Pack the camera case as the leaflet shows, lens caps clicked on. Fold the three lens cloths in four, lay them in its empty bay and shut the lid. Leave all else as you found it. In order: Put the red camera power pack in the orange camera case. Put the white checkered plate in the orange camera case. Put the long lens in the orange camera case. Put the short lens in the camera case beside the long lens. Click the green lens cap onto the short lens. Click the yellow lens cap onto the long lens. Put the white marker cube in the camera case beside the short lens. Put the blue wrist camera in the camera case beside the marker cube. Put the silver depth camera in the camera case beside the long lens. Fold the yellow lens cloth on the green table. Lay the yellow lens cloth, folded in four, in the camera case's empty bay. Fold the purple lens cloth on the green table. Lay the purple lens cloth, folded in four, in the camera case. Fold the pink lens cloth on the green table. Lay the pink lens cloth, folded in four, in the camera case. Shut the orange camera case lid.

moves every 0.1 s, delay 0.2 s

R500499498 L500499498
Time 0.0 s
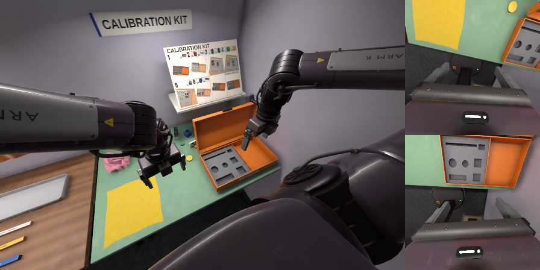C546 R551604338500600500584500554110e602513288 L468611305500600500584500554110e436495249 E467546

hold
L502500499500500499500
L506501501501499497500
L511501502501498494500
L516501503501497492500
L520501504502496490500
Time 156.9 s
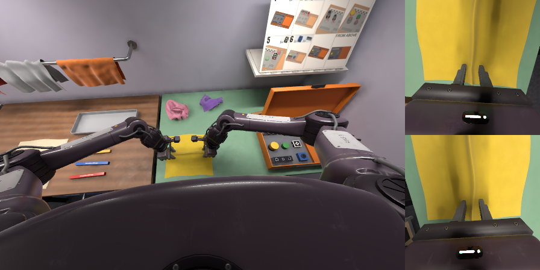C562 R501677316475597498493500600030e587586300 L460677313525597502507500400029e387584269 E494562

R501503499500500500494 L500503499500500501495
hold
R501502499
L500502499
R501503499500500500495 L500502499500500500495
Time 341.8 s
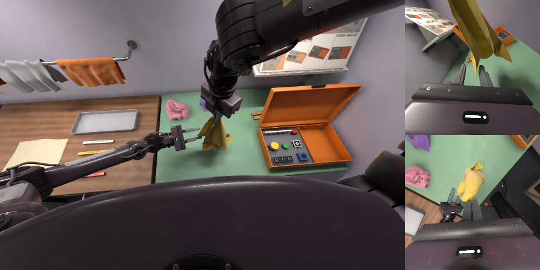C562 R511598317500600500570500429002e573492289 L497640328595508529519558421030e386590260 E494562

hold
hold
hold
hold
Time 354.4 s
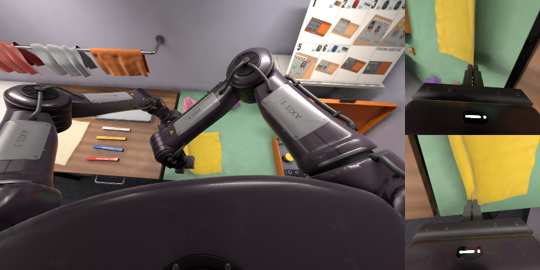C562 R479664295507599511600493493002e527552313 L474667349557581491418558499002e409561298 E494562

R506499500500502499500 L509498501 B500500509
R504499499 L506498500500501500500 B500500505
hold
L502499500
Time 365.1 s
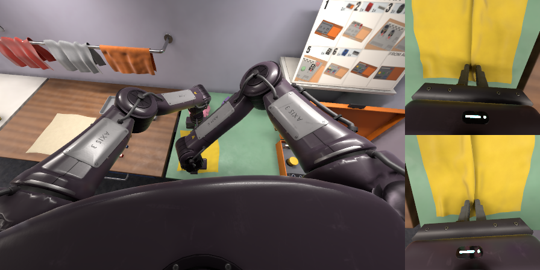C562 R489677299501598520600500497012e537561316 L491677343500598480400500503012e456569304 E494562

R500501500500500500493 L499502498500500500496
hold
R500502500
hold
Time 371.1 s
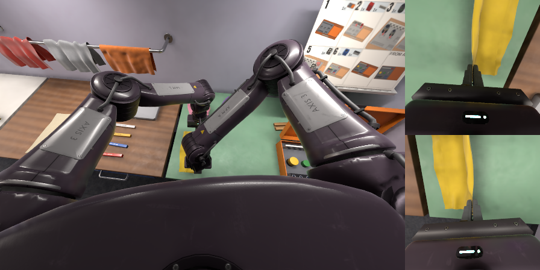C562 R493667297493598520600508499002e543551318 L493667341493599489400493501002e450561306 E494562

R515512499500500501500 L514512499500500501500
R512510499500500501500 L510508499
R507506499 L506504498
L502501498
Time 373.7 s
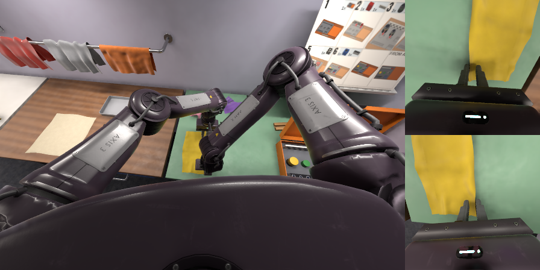C562 R502675297491598519600510499016e550554318 L502675340490599489400490501016e464568301 E494562

R501478499500500495500 L501478498500500495500
R500475499501500494500 L499475499500500494500
R500477499500500494500 L499476499500500495500
R500486499 L499485498500500497500
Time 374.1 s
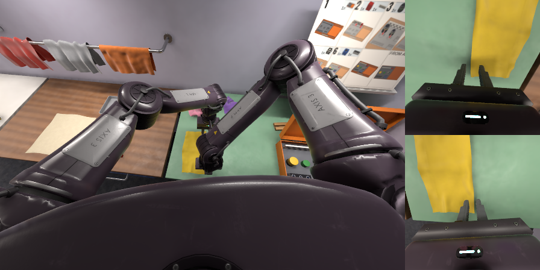C562 R503669297495598520600505499016e548550318 L504669340495599490400495501030e458564304 E494562

R500495499 L500495498
hold
hold
hold
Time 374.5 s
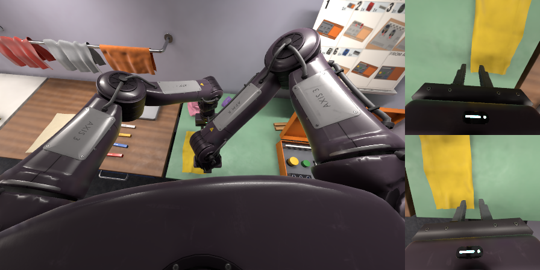C562 R504663297500598520600500499030e547546318 L504663341500600491400500501030e452559306 E494562

hold
hold
R503496501500514500500 L493496498500497500500
R507492504500527501500 L486494497500493500500
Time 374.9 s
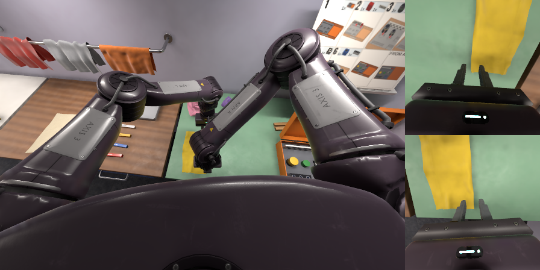C562 R503663297500598520600500499030e547546318 L504663340500600490400500501030e452560306 E494562

R508490505500532501500 L483493496500491500500
R509490504499533501500 L483493496500491500500
R509490504499533501500 L484493496500491500500
R509491504499532500500 L484493497500491500500
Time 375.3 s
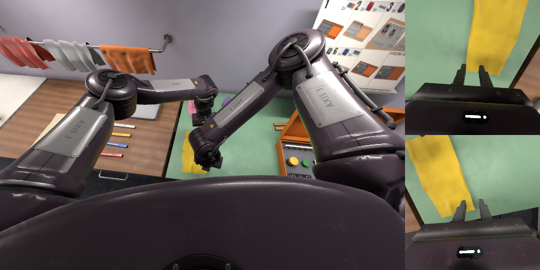C562 R506660298505598519594501467030e549546318 L499661340500600490400500492030e446558306 E494562

R509491504499532500500 L484493497500491500500
R509490504499532501500 L483493497500491500500
R508490504500532501500 L483493496500492500500
R508491504500532501500 L484493496500492500500
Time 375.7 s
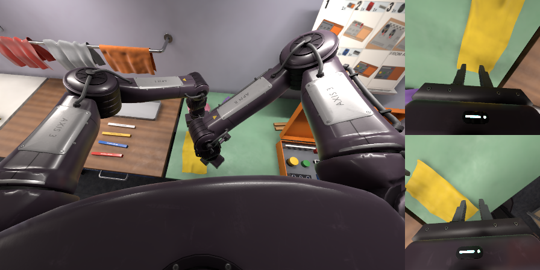C562 R510656301512598512567501426030e556547318 L492658339502600491402500478030e436557307 E494562

R508491503499532501500 L485493496500491500500
R508491504499532500500 L484493496500491500500
R505494505500531500500e506490499 L484493497500491500500
R502497505500530500500e503490499 L484494497500491500500
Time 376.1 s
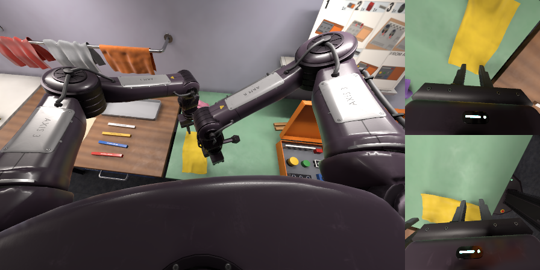C562 R514652303515599504524501403030e564547318 L485655338503600491406500466030e427556305 E494562

R500499506500530500500 L484494496500492500500
R500499506500530500500 L484494495500491500500
R500497507501530500500 L489494496500490500500
R500499505500529500500 L493498493500489501500
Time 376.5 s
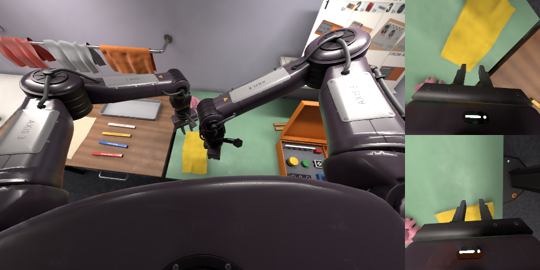C562 R515651305515599497477500403030e567545317 L478653336504600492411500454030e419556304 E494562

R501499506500529500500 L495499491501489501500
R500499506500530500500 L496499491501489501500
R500499506500530500500e508498499 L496499492501489501500
R500499506501530500500e506493499 L495499492501489502500
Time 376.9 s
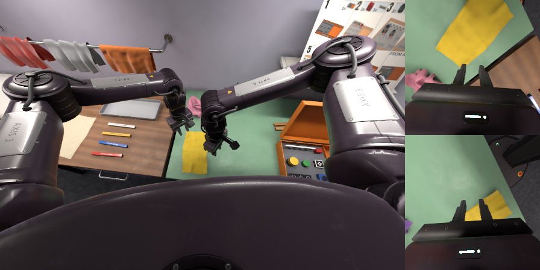C562 R515650309511599490432500426030e573548316 L474652334505600494422500438030e412556301 E494562

R499498507501529500500e507498498 L494499492501489502500
R499498506500529500500e510505498 L495499492501488501500
R500498506500530501500e513506497 L495498492501488501500
R499499506500530501510e511505497 L495498492501489501500
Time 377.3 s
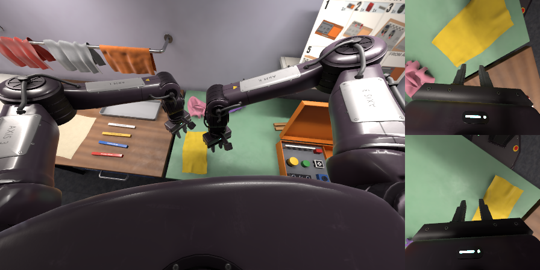C562 R515650312507599487409501458030e575547315 L472652331504600495432499427030e410557300 E494562

R495501504499530501500 L495499492501489501500
R491503502499530501500 L495499491501489502500e497496499
R489504501499530501500 L495499492501489502500e499489501
R489504501499530501500 L495498493501489501500
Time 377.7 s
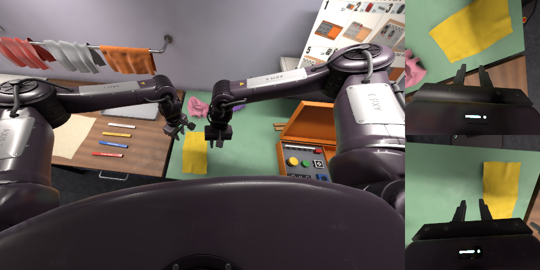C562 R514650315499599485400499503030e580550314 L470652328503600498446500416030e407558298 E494562

R490504501499530502500 L495498492501488501500
R490504501499530502500 L495499492501489501510
R489504501498530502500 L499502492501489502500
R489504502498530502500 L502505493501489504500e511500506
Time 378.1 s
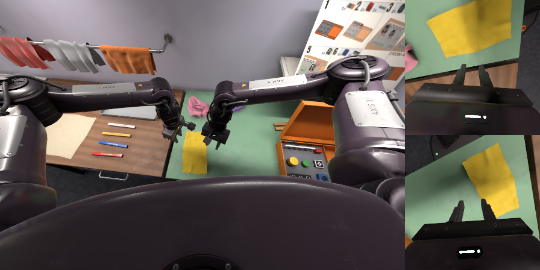C562 R509652316490598486412498548040e583555312 L468651325501600500461500408030e405555297 E494562

R490504502499530501500 L504507493501490504500e516495509
R490503502499530501500 L505506494501490504500e515497508
R490504502499530502500 L504506493500489504500e515502507
R489504502499531502500 L503506493500489504500e515500507
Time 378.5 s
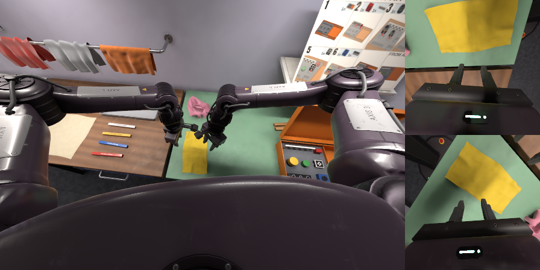C562 R505654317482598490443498582040e585560311 L468653322496600501477500403040e408555299 E494562

R490504502498530502500 L503506493501490504500e516498507
R490503502499528502500 L504505494501490503500e515499506
R494502501499517501500 L502503495500494502500
R498500499500506500500 L500501498500498501500
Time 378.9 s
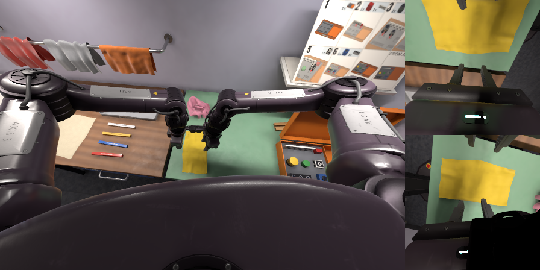C562 R500656318476597497485499599040e586565309 L470656320490600501493500400040e414554302 E494562

hold
hold
L500499498
hold
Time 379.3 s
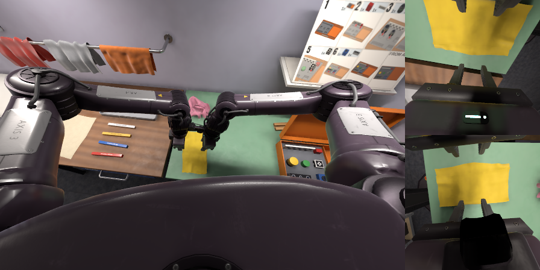C562 R499656319475597501501499600040e586567309 L470657319488599500499500400040e416554302 E494562

hold
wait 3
R500499500 L500500500
hold
hold
